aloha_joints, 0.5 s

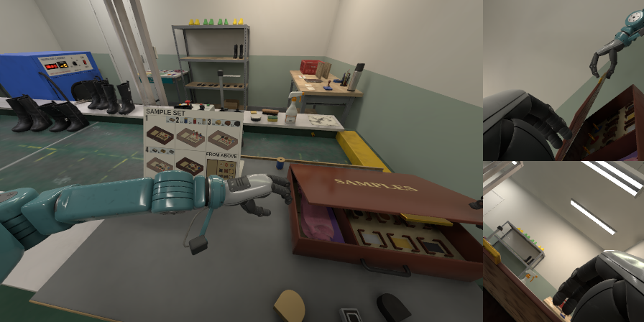R joints 133 144 -110 128 115 -31 -44, 354 -492 205, 74 9 -66, 66 9 75, 24, tips 15 28 125, 21 67 125, 4 67 125. L joints 79 36 -80 126 46 -25 32, 395 -79 185, 17 -61 -78, -21 75 -63, 40, tips 15 -20 124, 21 -74 125, 4 -74 125. Torso joints 292. Base. Head 0 37. Camera 161 0 490, 80 0 -60, 0 -100 0
[1.380, 0.636, -1.400, 2.205, 0.794, -0.439, 0.564, 0.41, 0.015, -0.020, 0.124, 0.021, -0.074, 0.125, 0.004, -0.074, 0.125, 2.314, 2.506, -1.928, 2.225, 2.003, -0.537, -0.763, 0.25, 0.015, 0.028, 0.125, 0.021, 0.067, 0.125, 0.004, 0.067, 0.125, 0.292, 0.000, 0.000, 0.000, 0.001, 0.649]

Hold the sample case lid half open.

[1.192, 0.580, -1.341, 2.170, 0.609, -0.368, 0.564, 0.41, 0.015, -0.019, 0.124, 0.021, -0.074, 0.125, 0.004, -0.074, 0.125, 2.316, 2.561, -2.005, 2.176, 2.198, -0.562, -1.044, 0.24, 0.016, 0.029, 0.124, 0.021, 0.067, 0.125, 0.004, 0.067, 0.125, 0.292, 0.000, 0.000, 0.000, 0.003, 0.648]
